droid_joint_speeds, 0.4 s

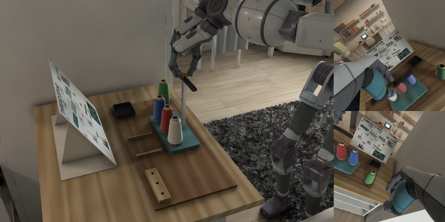R joints 53 106 -63 140 37 -53 86, 435 -483 202, 1 0 -100, 92 -39 1, 31, tips 22 32 153, 33 84 155, 9 84 154. L joints 106 15 -93 103 53 -73 72, 659 -201 271, 1 1 -100, -92 39 0, 16, tips 22 -40 153, 33 -77 155, 9 -76 154. Torso joints 521. Camera 1340 645 807, -49 -68 -54, -81 58 0

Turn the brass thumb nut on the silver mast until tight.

[0.00, 0.01, 0.00, 0.00, 0.00, 0.01, 0.00, 0.74, 0.000, 0.000, 0.000, 0.000, 0.000, 0.000, 0.000, 0.000, 0.000, 0.01, 0.14, 0.00, -0.15, 0.69, 0.73, -1.60, 0.99, 0.000, 0.000, 0.000, 0.000, 0.000, 0.000, 0.000, 0.000, 0.000, -0.001]
